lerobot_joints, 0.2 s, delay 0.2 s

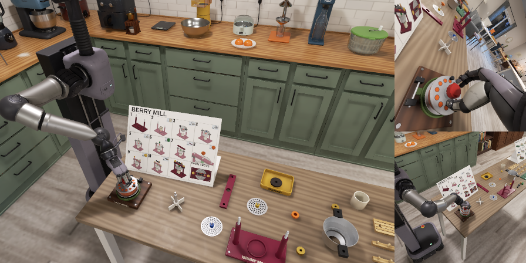R joints 152 74 4 121 47 48 -96, 450 -328 97, -1 0 -100, 93 -38 -1, 40, tips 13 13 104, 20 66 106, 5 66 105, -8 34 55. Torso joints 808. Base. Camera 1029 -808 921, -35 68 -64, 89 45 -1
{"j1.pos": 151.7, "j2.pos": 73.8, "j3.pos": 3.5, "j4.pos": 121.2, "j5.pos": 46.5, "j6.pos": 48.5, "j7.pos": -96.2, "grip.pos": 50, "thumb_x.pos": 12.9, "thumb_y.pos": 13.4, "thumb_z.pos": 104.4, "index_x.pos": 20.3, "index_y.pos": 66.2, "index_z.pos": 105.6, "middle_x.pos": 5.3, "middle_y.pos": 66.1, "middle_z.pos": 105.4, "ring_x.pos": -8.3, "ring_y.pos": 34.0, "ring_z.pos": 55.0, "t1.pos": 807.8, "forward.pos": 0.0, "left.pos": 0.0, "turn_left.pos": 0.0}

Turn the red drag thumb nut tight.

{"j1.pos": 156.5, "j2.pos": 76.1, "j3.pos": -0.5, "j4.pos": 120.7, "j5.pos": 47.7, "j6.pos": 44.5, "j7.pos": -105.0, "grip.pos": 50, "thumb_x.pos": 13.0, "thumb_y.pos": 13.2, "thumb_z.pos": 104.4, "index_x.pos": 20.3, "index_y.pos": 66.0, "index_z.pos": 105.6, "middle_x.pos": 5.3, "middle_y.pos": 66.0, "middle_z.pos": 105.4, "ring_x.pos": -8.3, "ring_y.pos": 34.2, "ring_z.pos": 54.9, "t1.pos": 806.7, "forward.pos": 0.0, "left.pos": 0.0, "turn_left.pos": 0.0}
